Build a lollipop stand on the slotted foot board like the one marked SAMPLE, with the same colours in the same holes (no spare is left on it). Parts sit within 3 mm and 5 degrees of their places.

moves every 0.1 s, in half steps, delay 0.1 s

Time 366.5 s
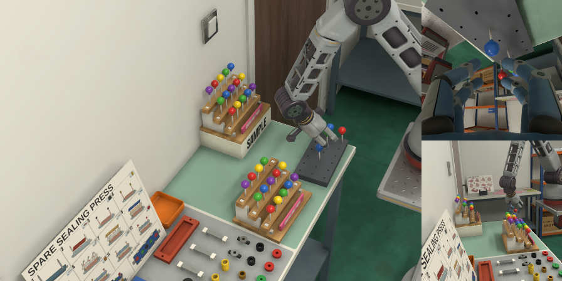C543 R578806582551582526456499590032t518476647i518524647m482524647r482477647e590670562

hold
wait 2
R499498498
hold
hold
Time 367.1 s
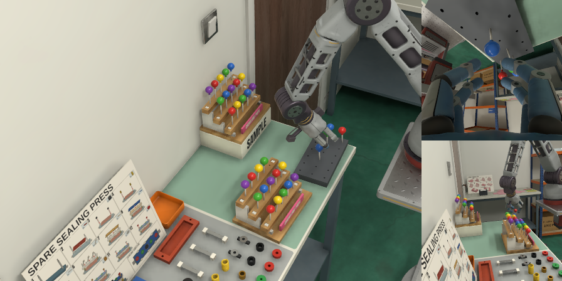C543 R578806581551582526456499590032t518476647i518524647m482524647r482477647e590670561

hold
R496514501
R492526503500502500500
R492532503
R496526501
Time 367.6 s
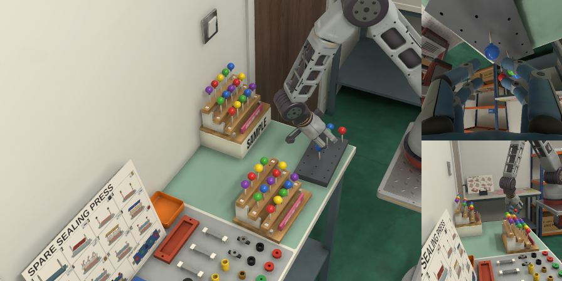C543 R577810582551582525456499590032t518476647i518524647m482524647r482477647e586673562

R498518501
hold
hold
Rt500502500i500498500m500497500r500503500
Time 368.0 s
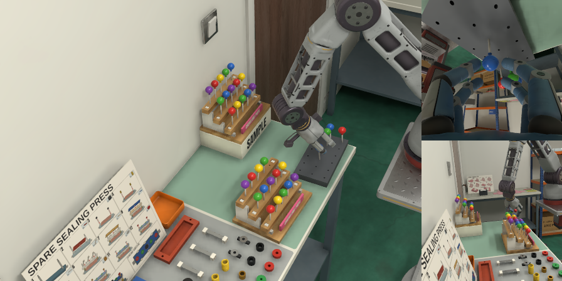C543 R577812582551582526456499590031t518476647i518524647m482524647r482477647e584675562

Rt500505500i500495500m500494500r500506500
hold
Rt500505500i500495500m500494500r500506500
Rt500501500i500495500m500494500r500506500
Ri500499500m500494500r500506500
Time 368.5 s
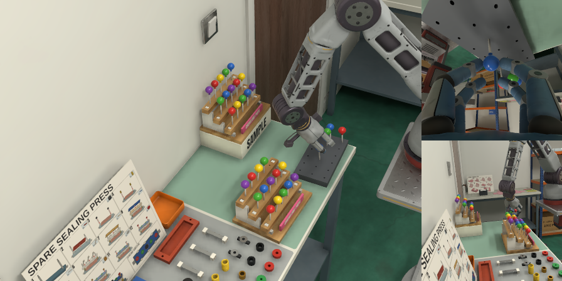C543 R577812582551582526456499590023t518480647i518519647m482517647r482483647e585675562

Rt500499500m500494500r500506500
Rm500494499r500506499
Rm500494500r500506500
Rm500494500r500506500
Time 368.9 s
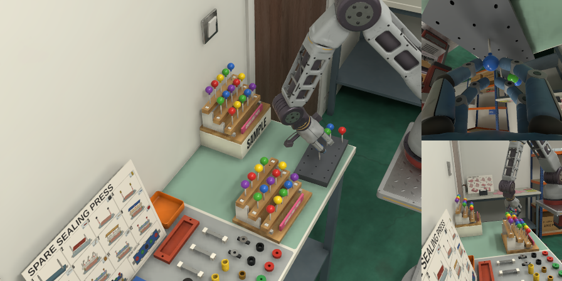C543 R577812582551582526456499590024t518479647i518519647m482510647r482490647e585675562

Rm500495500r500505500
Rt500505498i500494498m500496497r500504497
Rt500509497i500488496m500491494r500509494
Rt500512496i500483494m500486492r500514492
Ri500484494
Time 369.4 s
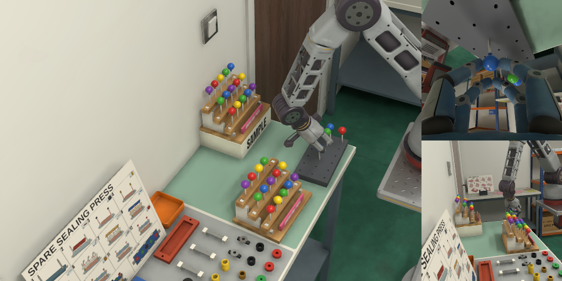C543 R577812582551582526456499590020t518481646i518517646m482506645r482495645e585675562

hold
Rm500488494r500512494
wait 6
R497476499
R490454495
R464442481501498502500
R437448465503496503500
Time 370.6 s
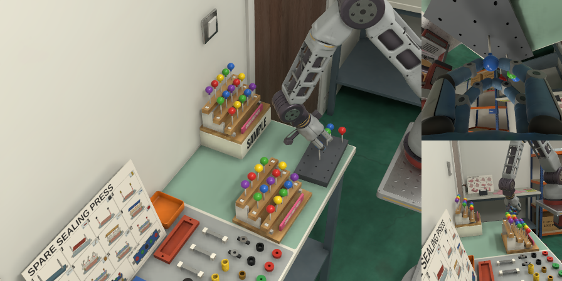C543 R575806581551582526456499590020t518481646i518517646m482506645r482495645e589671561

R421450453502498506500
R416450453503498508500
R416452453500500506500
R415452451500500506500
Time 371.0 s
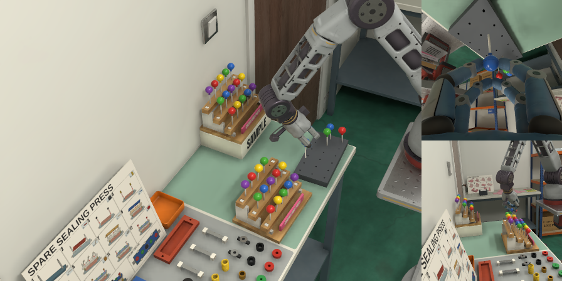C543 R560796572547584528455496589020t518481646i518517646m482506645r482495645e590670554

R416452453498502507500
R416452453498502507500
R422456457498502505500
R433466464498502505500
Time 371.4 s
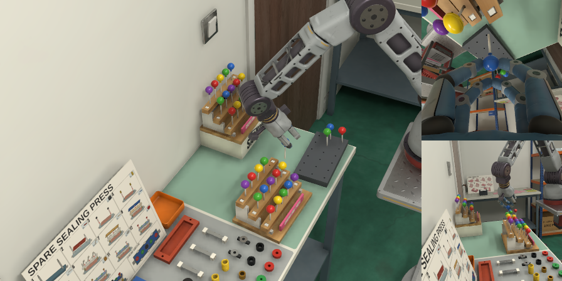C543 R543787563543586527456495590020t518481646i518517646m482506645r482495645e587672550

R455488475
R476510487499502503500
R492516496
R498508501
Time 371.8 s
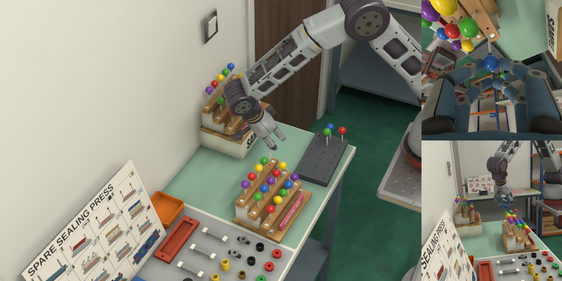C543 R534785558542587525457495590020t518481646i518517646m482506645r482495645e584675549

hold
hold
hold
R499506498
R499512496
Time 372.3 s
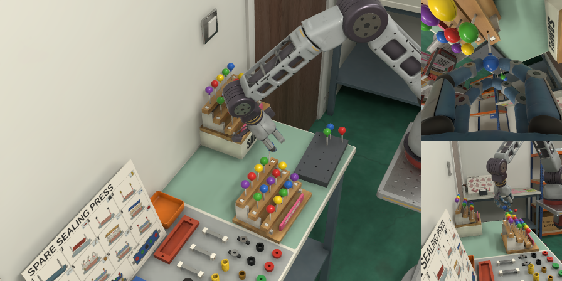C543 R534786558542587525457495590020t518481646i518517646m482506645r482495645e584675549

R499512496
R502508499
hold
hold
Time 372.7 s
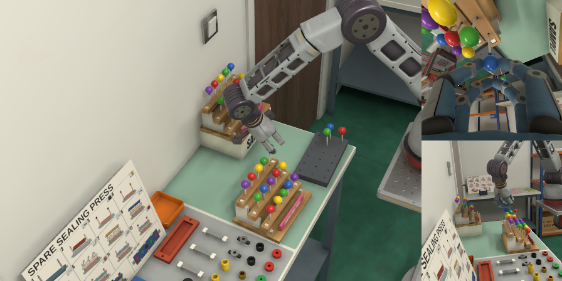C543 R534788558542587525457495590020t518481646i518517646m482506645r482495645e583676549

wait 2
R500502500
R501504502
hold
R503504503
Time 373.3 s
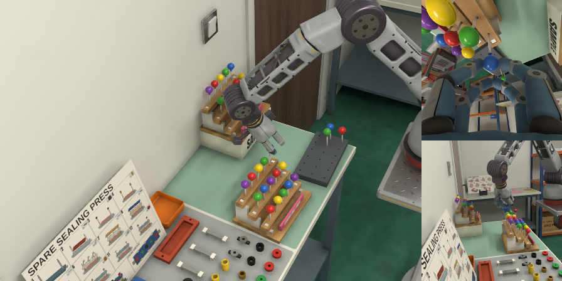C543 R535788558542587525457495590020t518481646i518517646m482506645r482495645e583676549

R503504501
R501506502
R500508500
R499508498t500508498i500488496m500491496r500509496
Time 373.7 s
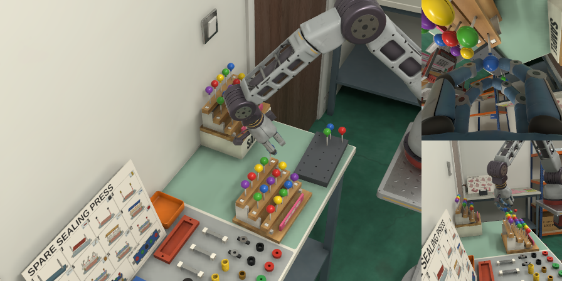C543 R535789558542587525457495590020t518481646i518517646m482506645r482495645e583676549

R498508494506500500500t500503499i500496499m500497499r500503499
R497506491513500500500t500499500i500501500m500501500r500499500
R498506488513500500500
R501506489511500501500t500499500i500501500m500501500r500499500
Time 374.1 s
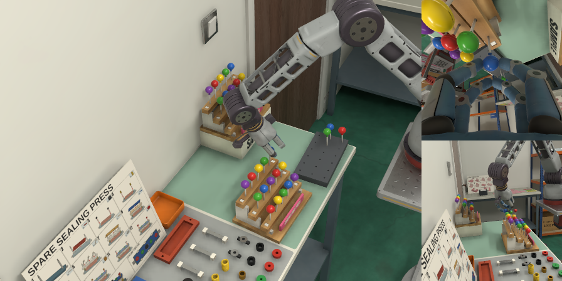C543 R535791557542586530457490590023t518480647i518519647m482507646r482493646e581678547

R500506494509500501500
R501506496506500500500t500497500i500503500m500503500r500497500
Rt500493500i500506500m500509500r500491500
Rt500494500m500513501r500487501
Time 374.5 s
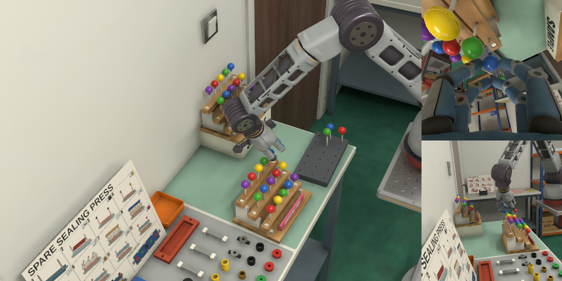C543 R535792556542584534457485589029t518476647i518522647m482510646r482490646e581679545

Rt500497500i500503500m500513501r500487501
Rt500501500i500500499
Rt500502500i500499500r500495500
R502494499501500502500t500503500i500497500m500496500r500504500
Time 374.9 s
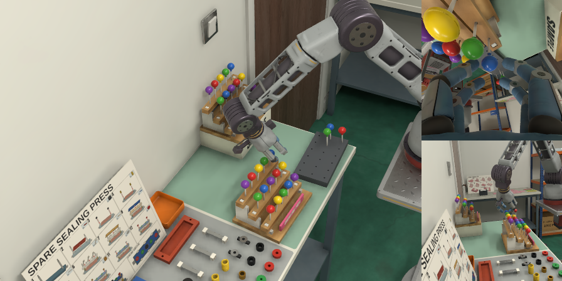C543 R535792556542584534457485589034t518474647i518524646m482523647r482478647e581679545

R502474499t500505500i500494500m500492500r500507500
R500458500501508508500t500508500i500491500m500490500r500510500
R498460501497524522500t500510500i500490500m500494500r500505500
R501472502495540534500t500506500i500495500m500496500r500505500
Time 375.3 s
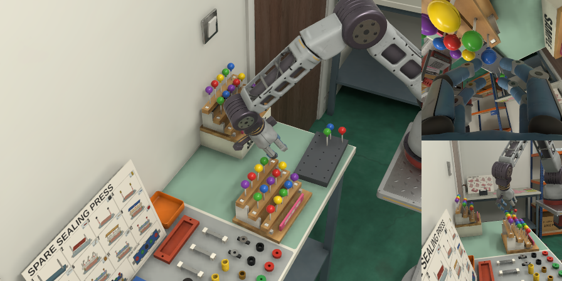C543 R535786556540586533461483590021t518481647i518518647m482515647r482485647e586674546

R501480502492548539500t500506500i500496500m500498500
R496486499492550539500t500503498i500496498m500494498r500505498
R491492499490552539500t500501500i500499500m500499500r500501500
R488500496491554535500t500501500r500499500
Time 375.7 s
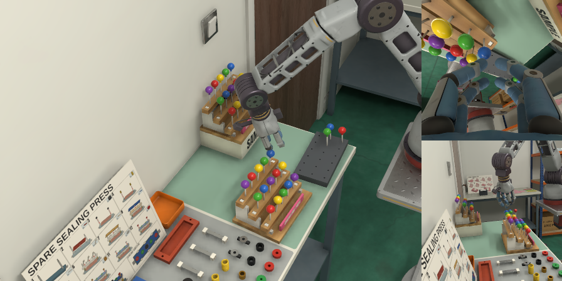C543 R533783555522596516502483599008t518488646i518512646m482510646r482490646e596666551

R493506498490556531500i500500501r500499501
R495512498489556529500
R500514500489554525500
R500516500492546520500
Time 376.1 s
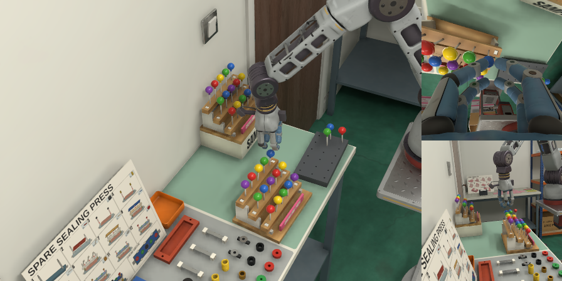C543 R532785555507600505538493592008t518488646i518512647m482511647r482488647e601662554

R500516500494532513500
R500516500496520508500
hold
hold
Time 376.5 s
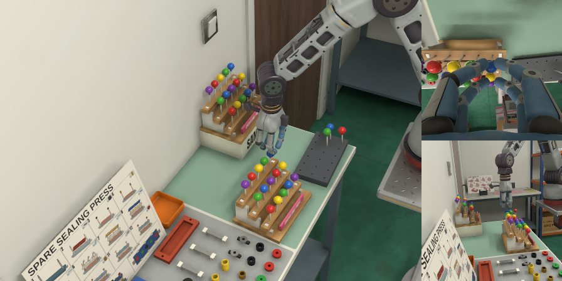C543 R531788555500600501556499583008t518488646i518512647m482511647r482488647e602662555

hold
R499516503498498501500
R497530503496498499500
R499532503
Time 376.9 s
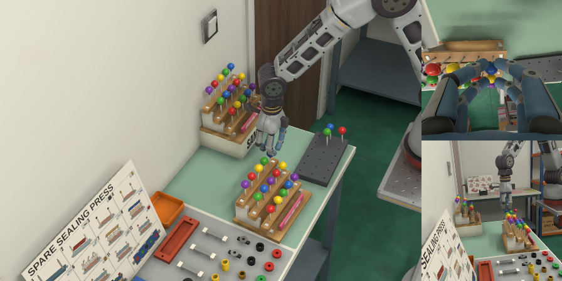C543 R531791555500600499556500583008t518488646i518512647m482511647r482488647e600663555

R500518500
R500510500
hold
R499502503
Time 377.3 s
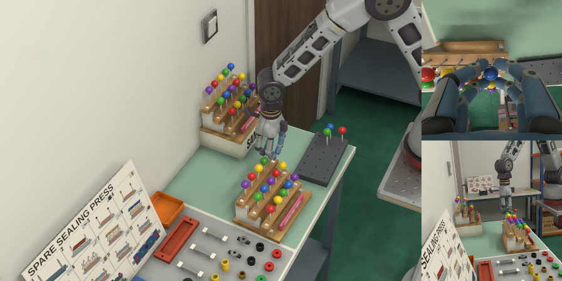C543 R531794555500600499556501583008t518488646i518512647m482511647r482488647e598664556

R498500507
R497500510
R497500510
R500500506
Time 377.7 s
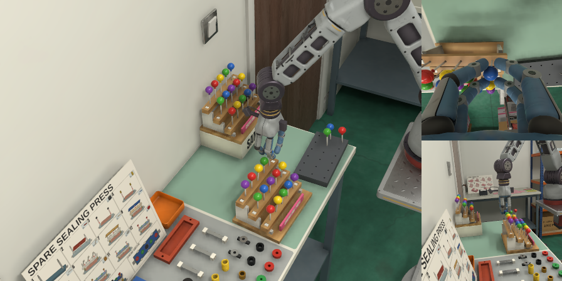C543 R531794556500600499556501583008t518488646i518512647m482511647r482488647e598664556

R502500506
R504500505
hold
R501498502
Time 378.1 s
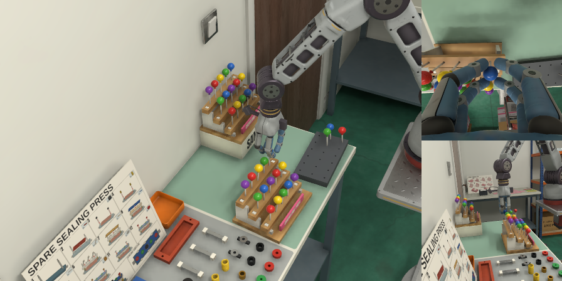C543 R531794557500600499556501583008t518488646i518512647m482511647r482488647e598664557

R500494500
R499488498
R499482496
R496478495
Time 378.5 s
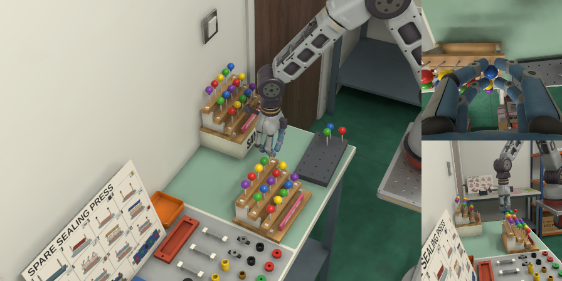C543 R531792557500600499556501583008t518488646i518512647m482511647r482488647e600663557

R494478489
R483486468
R474494448
R474500448
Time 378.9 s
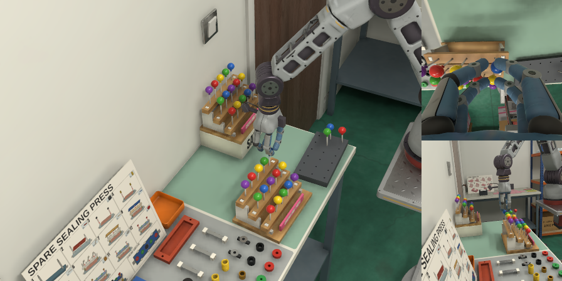C543 R528789551500600499556501583008t518488646i518512647m482511647r482488647e599664554

R483500463
R492500484
R496500495
hold
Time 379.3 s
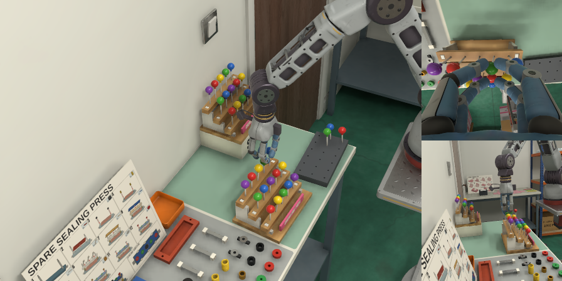C543 R526789547500600499556501583008t518488646i518512647m482511647r482488647e598665552

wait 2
R502512499502502499500
R502524499
R501528497
R502518499
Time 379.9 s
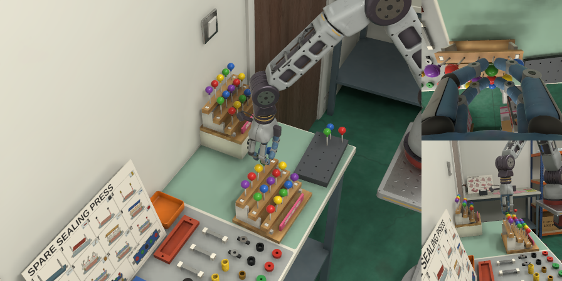C543 R526792547500600500556500583008t518488646i518512647m482511647r482488647e596666552

R502510499
hold
R501502497
hold
